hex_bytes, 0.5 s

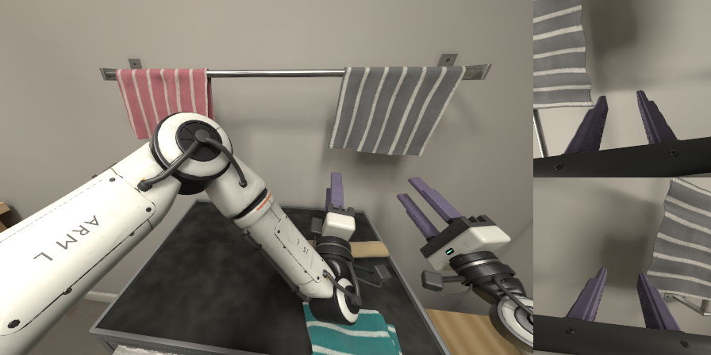R 355 235 373, -5 -26 96, -4 -96 -26, 48. L 173 234 397, 27 -26 93, 3 96 26, 46. Base. Head 15 28. Camera 1400, 0 47 88, 100 0 0

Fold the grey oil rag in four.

76691A93F39A81D756A017EF6CA975C5E80D8B6A37800800800800800
